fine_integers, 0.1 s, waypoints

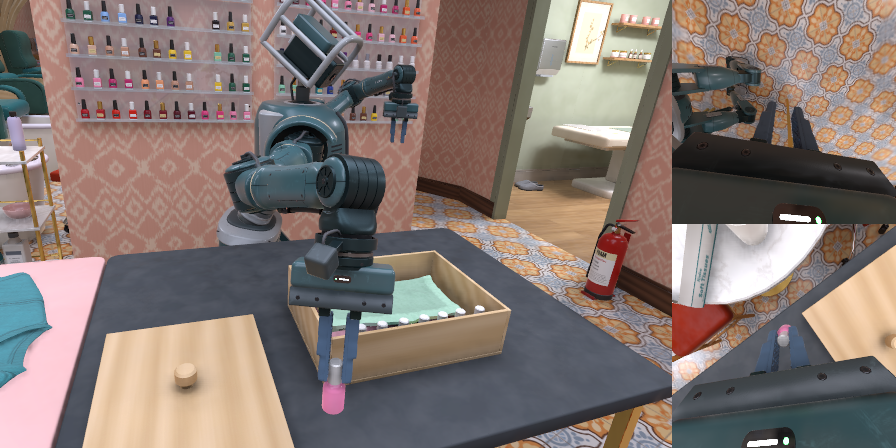R 143 -845 125, -2 -31 -95, -100 7 0, 15. L 335 264 195, 0 0 -100, 100 0 0, 23. Base. Camera 130 -1252 457, 1 93 -36, 100 1 6
14297,-84524,12528,19779,-21134,3111,1482,33523,26366,19497,22222,22188,27,2309,0,0,0

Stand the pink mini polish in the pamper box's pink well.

14478,-79992,15101,17718,-22623,2833,1006,33517,26377,19497,22220,22184,20,2309,-37,2,12
